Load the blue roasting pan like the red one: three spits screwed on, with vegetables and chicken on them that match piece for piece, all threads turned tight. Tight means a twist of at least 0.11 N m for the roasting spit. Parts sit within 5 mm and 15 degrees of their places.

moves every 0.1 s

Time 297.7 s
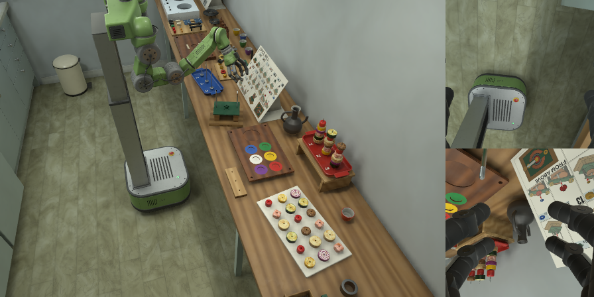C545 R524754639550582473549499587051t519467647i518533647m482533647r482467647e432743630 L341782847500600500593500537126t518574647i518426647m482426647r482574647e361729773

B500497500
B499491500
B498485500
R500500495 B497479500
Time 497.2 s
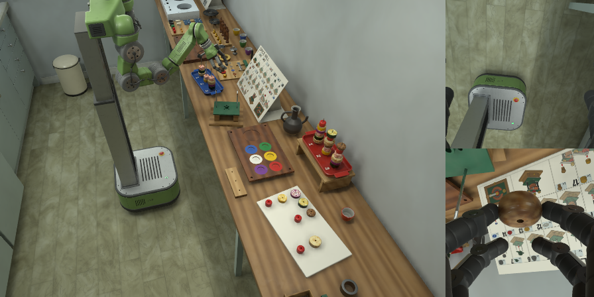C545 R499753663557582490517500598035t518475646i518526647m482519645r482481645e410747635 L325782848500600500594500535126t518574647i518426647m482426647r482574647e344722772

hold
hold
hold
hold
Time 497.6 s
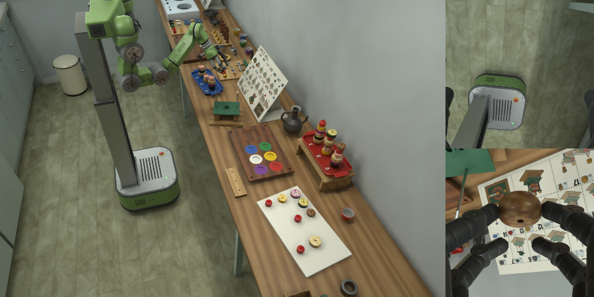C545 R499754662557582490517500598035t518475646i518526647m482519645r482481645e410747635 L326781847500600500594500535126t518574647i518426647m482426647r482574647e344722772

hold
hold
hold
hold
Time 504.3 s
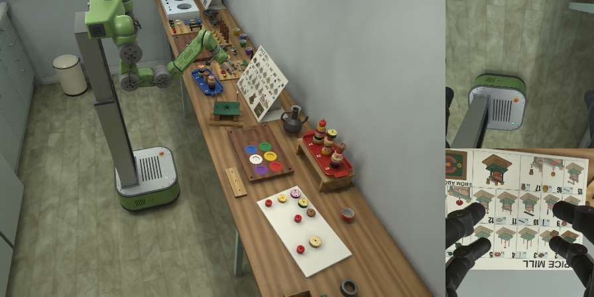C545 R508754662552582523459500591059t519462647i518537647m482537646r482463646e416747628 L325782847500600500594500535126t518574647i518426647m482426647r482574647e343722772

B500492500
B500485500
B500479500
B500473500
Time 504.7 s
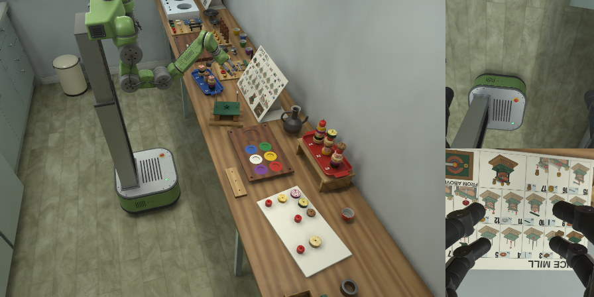C545 R510754657553582523459500591059t519462647i518537647m482537646r482463646e417747622 L327782843500600500594500535126t518574647i518426647m482426647r482574647e345722766

B500468501
B500462501
B500458500
B500453500
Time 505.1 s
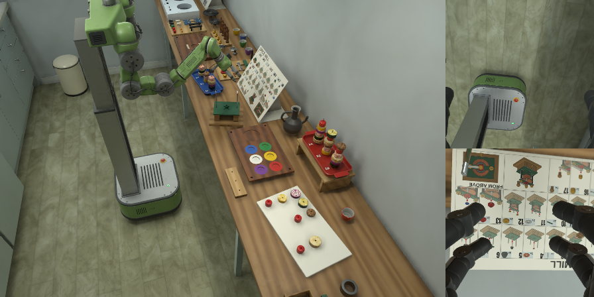C545 R514754642552582523459500591059t519462647i518537647m482537646r482463646e422747607 L331782827500600500593500536126t518574647i518426647m482426647r482574647e349722751

B500448501
B500444501
B500440500
B500437500
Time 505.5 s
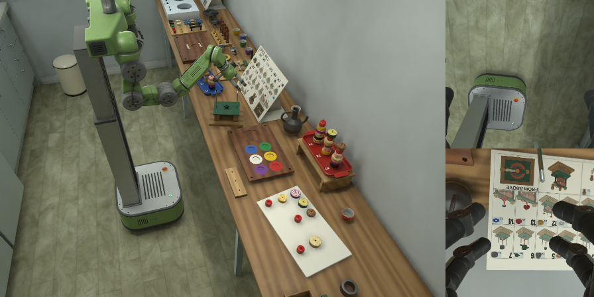C545 R519754622552582523459500591059t519462647i518537647m482537646r482463646e428747584 L336782807500600500593500536126t518574647i518426647m482426647r482574647e355722728

B500433501
B500432501
B500430501
B500428500
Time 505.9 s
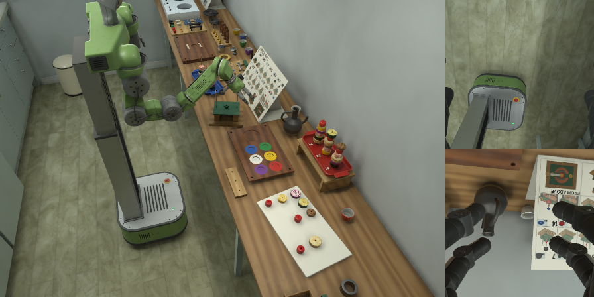C545 R528754590552582524459500591059t519462647i518537647m482537646r482463646e436747556 L344782775500600500593500536126t518574647i518426647m482426647r482574647e363722700

R499499499 B500426500
B499427501
B499427501
B500427501
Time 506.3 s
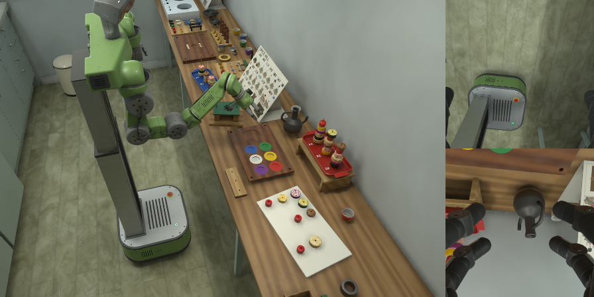C545 R536754563552582524458500591059t519462647i518537647m482537646r482463646e444747525 L351781747500600500593500536126t518574647i518426647m482426647r482574647e371722669

B500428501
B500429501
B500431500
B500434500
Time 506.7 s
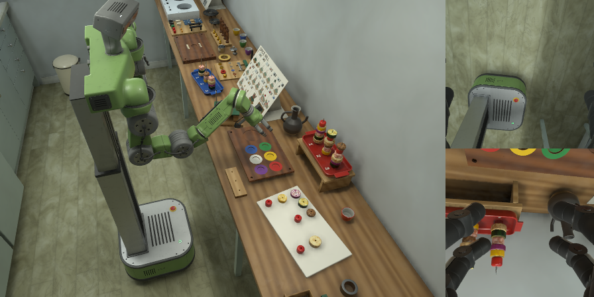C545 R544754534552582524458500591059t519462647i518537647m482537646r482463646e453747495 L359782717500600500593500536126t518574647i518426647m482426647r482574647e379722639

B500437500
B500440501
B500444501
B500448501
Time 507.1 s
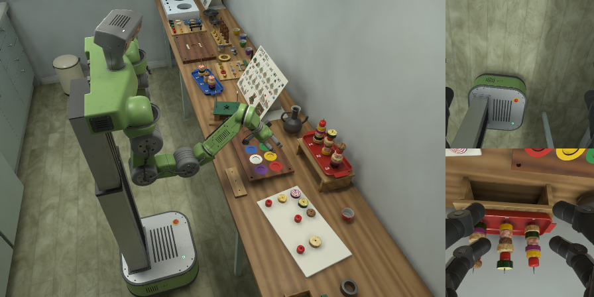C545 R552754505552582524458500591059t519462647i518537647m482537646r482463646e460747470 L367781688500600500593500536126t518574647i518426647m482426647r482574647e386722613

B500452500
B500457500
B500462500
B500468501
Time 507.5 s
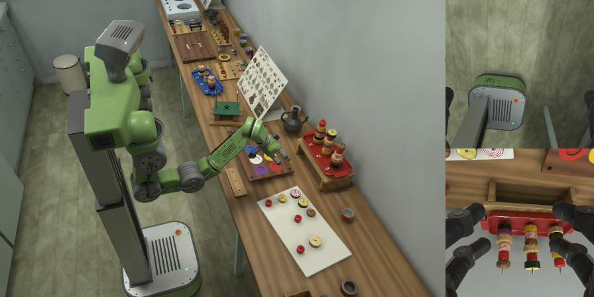C545 R557754488552582524458500591059t519462647i518537647m482537646r482463646e465747452 L372781671500600500593500536126t518574647i518426647m482426647r482574647e391722595

B500473501
B500479500
B500485500
B500491500
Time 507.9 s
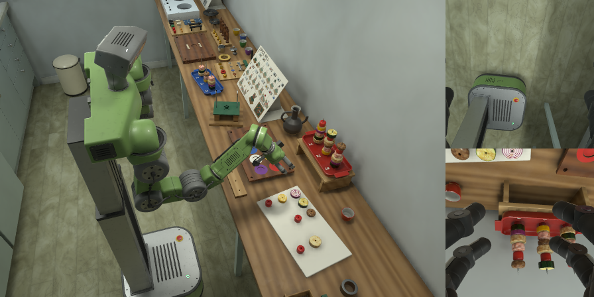C545 R560754477552582524458500591059t519462647i518537647m482537646r482463646e468747442 L375781660500600500593500537126t518574647i518426647m482426647r482574647e394722586

hold
hold
R499500499
R504506491
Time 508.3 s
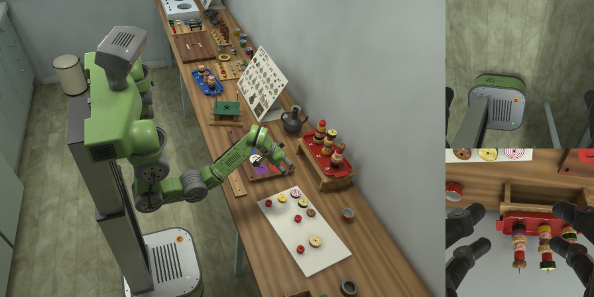C545 R560754477552582524458500591059t519462647i518537647m482537646r482463646e468747441 L375782660500600500593500537126t518574647i518426647m482426647r482574647e394722585

R511515479
R518525467
R524531459500499500500
R526534456
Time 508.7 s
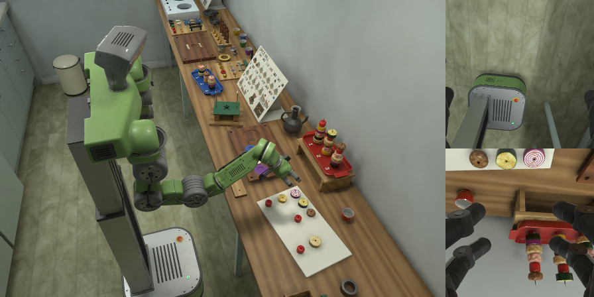C545 R567764465552582525457500590059t519462647i518537647m482537646r482463646e470751437 L375782660500600500593500537126t518574647i518426647m482426647r482574647e394722585

R526536456
R526536457500500499500
R526536456
R526536455500500499500
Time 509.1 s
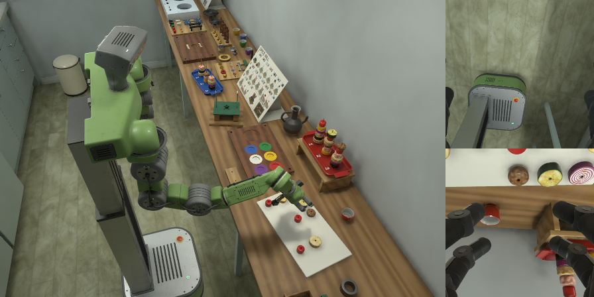C545 R579780446551582525456500590059t519462647i518537647m482537646r482463646e475755430 L375782660500600500593500537126t518574647i518426647m482426647r482574647e394722585

R526536455500499499500
R525535456
R524532459
R518525469
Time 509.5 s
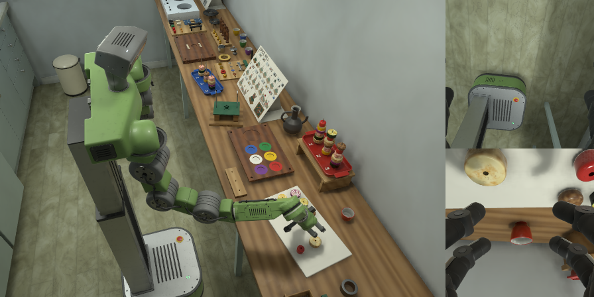C545 R590795427551582526455499589059t519462647i518537647m482537646r482463646e483756423 L375782660500600500593500537126t518574647i518426647m482426647r482574647e394722585

R512517478
R505508489
hold
R499499499
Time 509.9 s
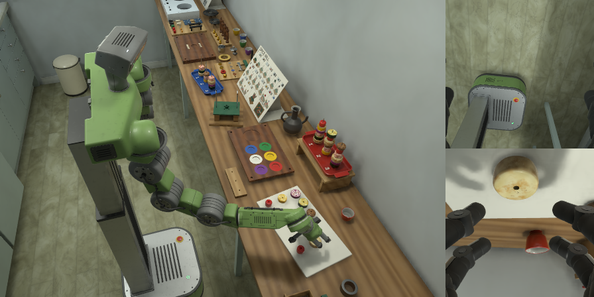C545 R593800422551582526455500589059t519462647i518537647m482537646r482463646e485756421 L375782660500600500593500537126t518574647i518426647m482426647r482574647e394722585

hold
R501501499
R505511501
R509522502t500503500i500497500m500497500r500503500
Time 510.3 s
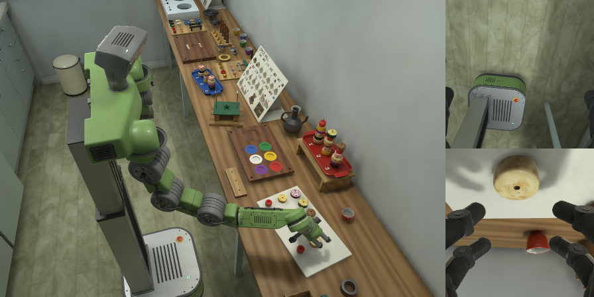C545 R594801422552582526455500590059t519462647i518537647m482537646r482463646e486756421 L375782660500600500593500537126t518574647i518426647m482426647r482574647e394722585

R507527502t500508500i500491500m500492500r500508500
R503525500500500500500t500512500i500488500m500489500r500512500
R499516499t500503499i500495499m500495499r500505499
Rt500503499i500494498m500495499r500505499
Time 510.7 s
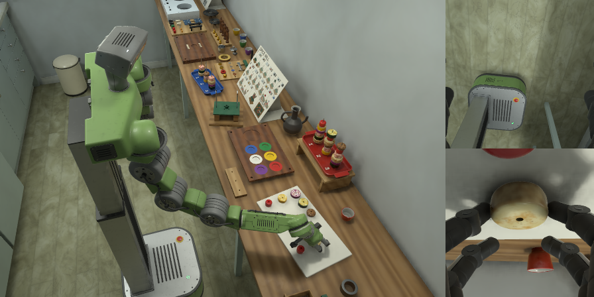C545 R596811423551582526455500589047t519469647i518531647m482528646r482472646e488757421 L375782660500600500593500537126t518574647i518426647m482426647r482574647e394722585

Rt500506499i500490498m500494499r500506499
Ri500492498
Ri500492499
hold
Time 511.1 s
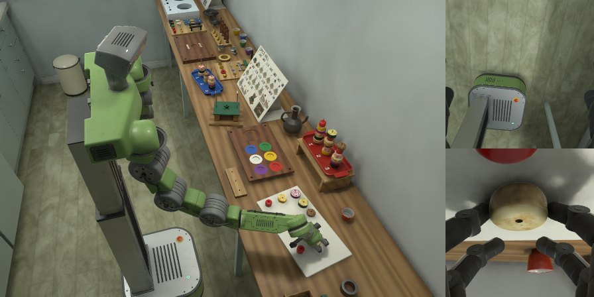C545 R596812423551582526455500589046t519469647i518530646m482523645r482477645e488757421 L375782660500600500593500537126t518574647i518426647m482426647r482574647e394722585

R500497499
R499487500
R497474503
R488465516
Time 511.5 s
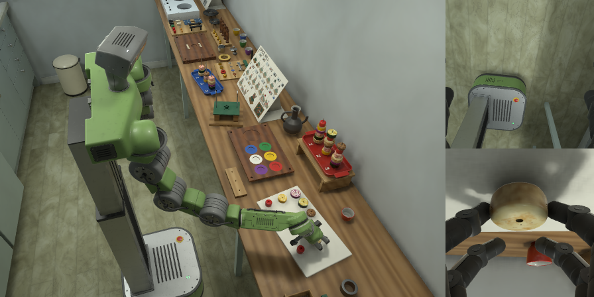C545 R596806423551582526455500590046t519469647i518531647m482523645r482478645e487756421 L375782660500600500593500537126t518574647i518426647m482426647r482574647e394722585

R479461531
R472463543
R468467549
R467469550
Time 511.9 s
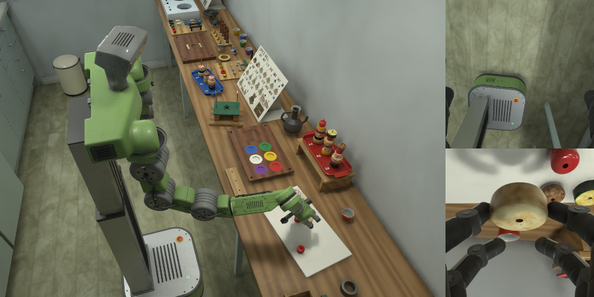C545 R585790441552582525456501590046t519469647i518531647m482522645r482478645e478757429 L375782660500600500593500537126t518574647i518426647m482426647r482574647e394722585

R468469550501500501500
R468469550500501501500
R468469550
R467469550
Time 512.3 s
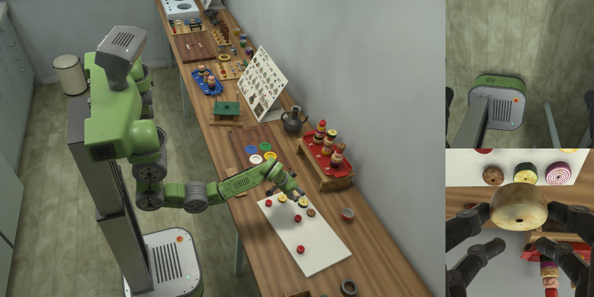C545 R572777463552582524457501590046t519469647i518531647m482522645r482478645e469756436 L375782660500600500593500537126t518574647i518426647m482426647r482574647e394722585

R467469550
R467468550501500500500
R468468550
R469470549501500501500
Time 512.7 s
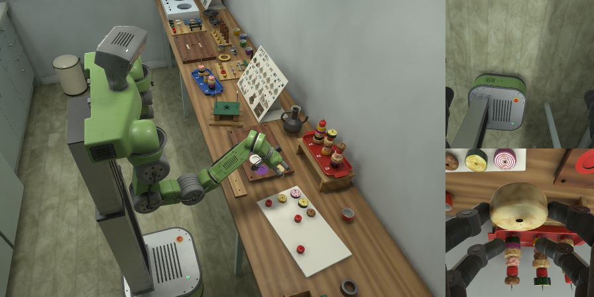C545 R558763485553582524458501591046t519469647i518531647m482522645r482478645e464752443 L375782660500600500593500537126t518574647i518426647m482426647r482574647e394722585

R471472545
R477478534
R484485522500500500500
R492492510
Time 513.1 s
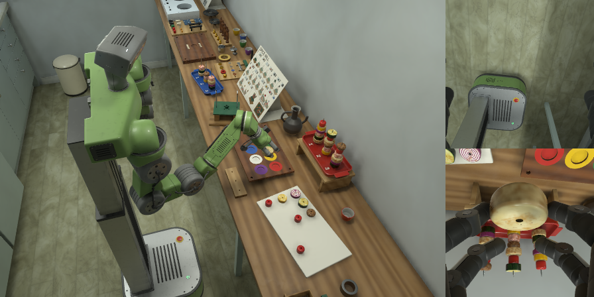C545 R549754501552582524458501591046t519469647i518531647m482522645r482478645e464747450 L375782660500600500593500537126t518574647i518426647m482426647r482574647e394722585

R497497502
hold
hold
hold
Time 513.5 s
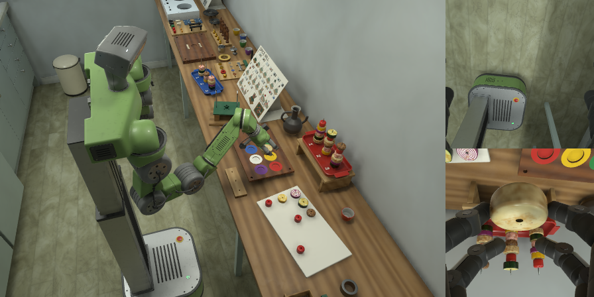C545 R548753502552582524458501591046t519469647i518531647m482522645r482478645e464746450 L375782660500600500593500537126t518574647i518426647m482426647r482574647e394722585

hold
hold
B500503500
B500508500
B500513500
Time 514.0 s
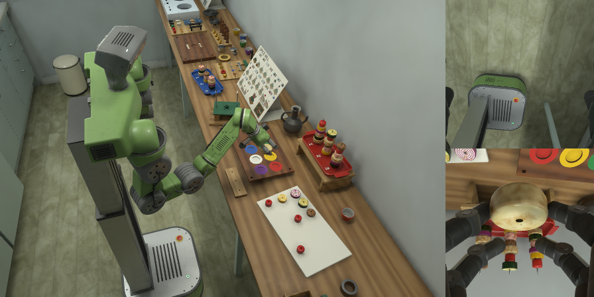C545 R548754503552582524458500591046t519469647i518531647m482522645r482478645e463746451 L374781661500600500593500537126t518574647i518426647m482426647r482574647e393722586

B500516500
B500520500
B500524500
B500528500
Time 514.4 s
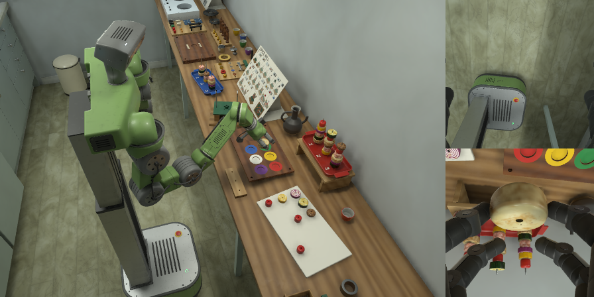C545 R545754513552582524458500591046t519469647i518531647m482522645r482478645e461746460 L372782671500600500593500537126t518574647i518426647m482426647r482574647e391722594

B500532500
B500535500
B500539500
B500542500
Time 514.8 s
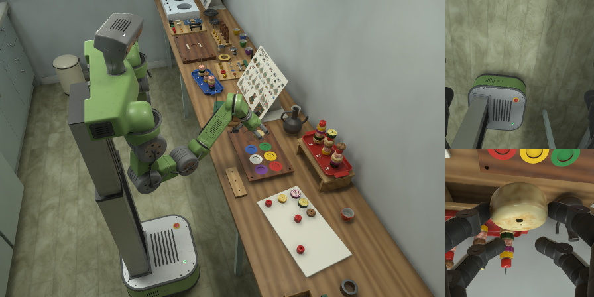C545 R541754526552582524458500591046t519469647i518531647m482522645r482478645e457746474 L368782684500600500593500537126t518574647i518426647m482426647r482574647e387722609

B500545499
B500547499
B500550500
B500552500
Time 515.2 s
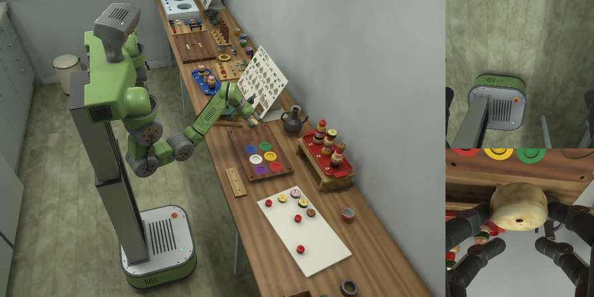C545 R535754548552582524458500591046t519469647i518531647m482522645r482478645e451746494 L362782706500600500593500537126t518574647i518426647m482426647r482574647e381722629

B500554500
B500556500
B499558500
B499559500
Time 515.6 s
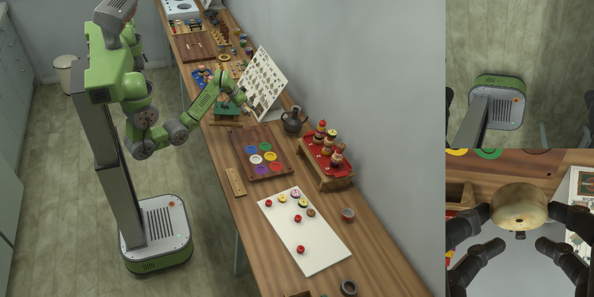C545 R528754572552582524458500591046t519469647i518531647m482522645r482478645e444746517 L355782730500600500593500536126t518574647i518426647m482426647r482574647e375722652

B500560500
B500560500
B500560500
B500561500
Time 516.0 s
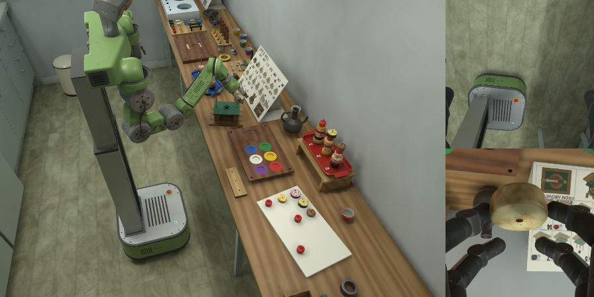C545 R521754597552582524458501591046t519469647i518531647m482522645r482478645e437746542 L348782755500600500593500536126t518574647i518426647m482426647r482574647e367722677

B500560499
B500560499
B500559500
B500559500
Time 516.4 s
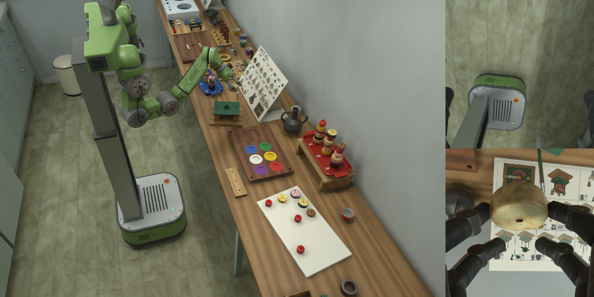C545 R514754622552582524458501591046t519469647i518531647m482522645r482478645e430746567 L341782780500600500593500536126t518574647i518426647m482426647r482574647e361722702

B500557500
B500555500
B500553500
B500551500
